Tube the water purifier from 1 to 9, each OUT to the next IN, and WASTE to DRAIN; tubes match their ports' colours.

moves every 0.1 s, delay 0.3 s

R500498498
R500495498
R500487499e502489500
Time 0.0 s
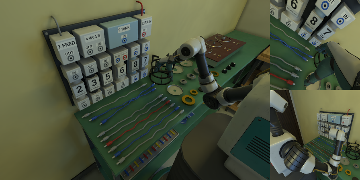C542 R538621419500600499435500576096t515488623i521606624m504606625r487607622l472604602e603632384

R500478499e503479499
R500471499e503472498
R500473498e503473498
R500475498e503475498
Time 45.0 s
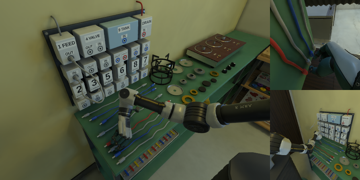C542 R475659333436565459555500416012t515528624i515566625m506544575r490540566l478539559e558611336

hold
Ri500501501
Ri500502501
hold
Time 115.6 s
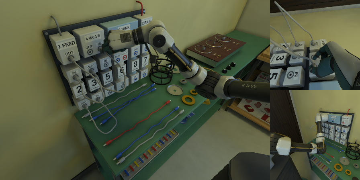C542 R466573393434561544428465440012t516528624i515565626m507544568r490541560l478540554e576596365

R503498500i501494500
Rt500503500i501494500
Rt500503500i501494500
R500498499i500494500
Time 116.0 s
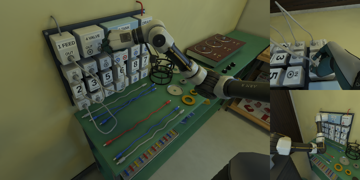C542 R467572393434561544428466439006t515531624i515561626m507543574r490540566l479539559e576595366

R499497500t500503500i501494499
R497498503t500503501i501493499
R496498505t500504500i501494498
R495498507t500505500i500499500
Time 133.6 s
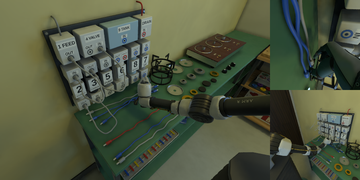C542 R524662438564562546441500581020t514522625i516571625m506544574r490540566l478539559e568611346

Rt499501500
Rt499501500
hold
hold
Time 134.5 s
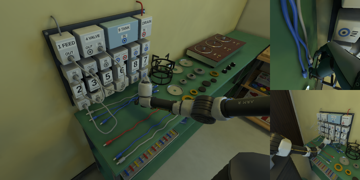C542 R525659438564562546441500581015t515527625i515568625m506544574r490540566l478539559e568611346

R499506500t500504499i500496499m500500501r500500499l501500500
R500504498t501509497i501491498m500500498r500501498l500500498
R501503498t500491502i499506502m500500501r500500501l500500501
R501503499t501490502i499506502m500500501
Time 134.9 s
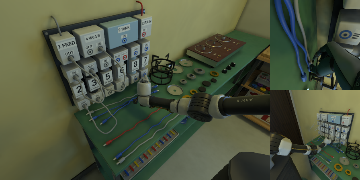C542 R524661440564562546441500581001t516536623i516560623m506544573r490540565l479539558e565609347

R501502499t501489502i499508502
R501500499t501492502i499503501
hold
hold
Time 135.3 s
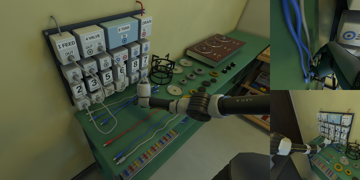C542 R523663440564562546441500581009t514530624i516564625m506544574r490540566l479539559e563608346

Rt503497501
hold
Rt504499500
hold
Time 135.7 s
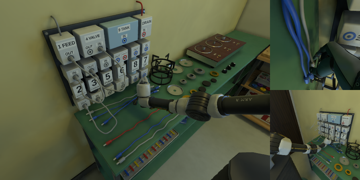C542 R523663440563562546441500581015t513525625i515566626m506544574r490540566l479539559e563607346

Rt504500500
Rt505500500
hold
Rt505501500
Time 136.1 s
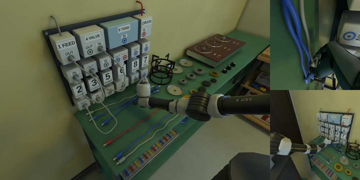C542 R523663440564562546441500581014t513526625i515566626m506544574r490540566l479539559e563607346

hold
Rt505501500
Rt506502500
Rt503506500i501494500
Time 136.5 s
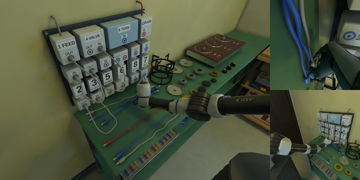C542 R523663440564562546441500581014t514526624i515566626m506544574r490540566l479539559e563607346

R502501498t501505500
Rt501506500i500494500
Rt502506500i500494500
Ri501494500
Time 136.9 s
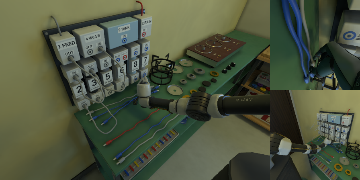C542 R523663440564562546441500581009t513529625i516562626m506544574r490540566l479539559e563608346

Rt503502499i500497499
R502500499t503509498i501491497m500500499
Rt504515496i502486495m500500497r500500497l500500498
Rt504519495i503483494l501500497
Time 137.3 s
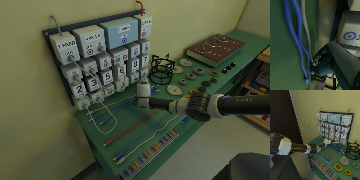C542 R523663440564562546441500581005t512531625i516558626m506544574r490540566l479539559e563607346

Rm500500497r500500497
Rm500500497r500500497l501501497
Rt505517495m500500497r500500497
R503496498m500500497r500500497l500500498
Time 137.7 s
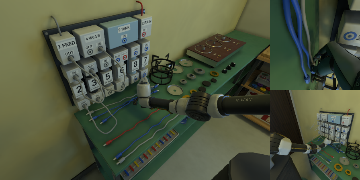C542 R523663440564562546441500581003t512532624i516557626m506544572r490540563l479539557e563607346

R505486495m500500497r500500497l500500498
R507473492500500499500
R508460490501499498500m500500497r500501498l500501498
R509451489501497495500
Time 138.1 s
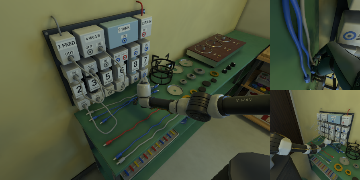C542 R524663439564562546441500581003t512533625i516557626m506544568r490540560l479540554e563608346

R511443488501494489500m500500497r499501499
R516439491501492483500
R524437497501492481500m500501498r499501499l500501499
R531437504501493482500
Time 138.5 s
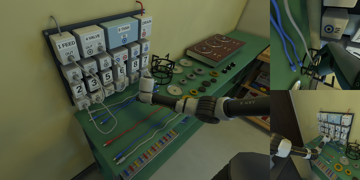C542 R527647436565558549439502579003t513532625i516557626m506544565r491541558l479541552e574613347

R535437509500494484500
R535437510500495485500r500502499
R529436507500494486500t503516495i502485494
R522433503500493487500t503513497i502488496
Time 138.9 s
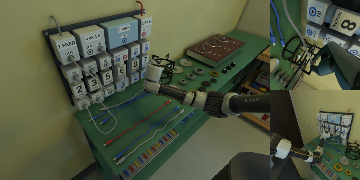C542 R539619437571539558432518571004t513532625i516557626m506545563r490542557l478542551e589610357

R513431498501492488500t503513496
R506429493503491488500t503510497i502491497
R501430489504490489500m500500501
R496430486504489491500t502510498r500500501l500500501
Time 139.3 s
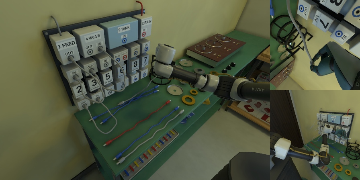C542 R548592440571525566430531564004t513532625i516557626m506545563r490543556l478542551e600597370

R492431482503487492500i501490497
R485442479499483493500
R473471479491477494500t501511497i501489496
R462500481483473496500
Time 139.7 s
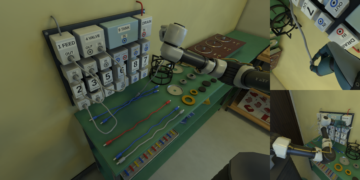C542 R547564435562512578425537554004t514532625i517558626m506545563r490543557l478542552e600586376

R456524482478472497500i502488496r500500499l501500499
R454536483476473499500t501513496i502487495
R452542482476473503500t501514496i502485495m500500499l500500499
R452543481476474507500t502516495i503484494
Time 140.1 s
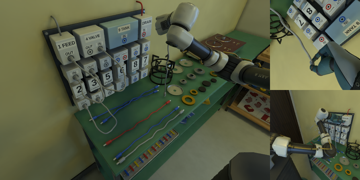C542 R535559429537521590416548523004t514532625i516557626m506545564r490543557l478542552e597583377

R452541478476476512500t502517495i503483494
R452537475475478517500
R453531472476482522500
R454526470476486526500
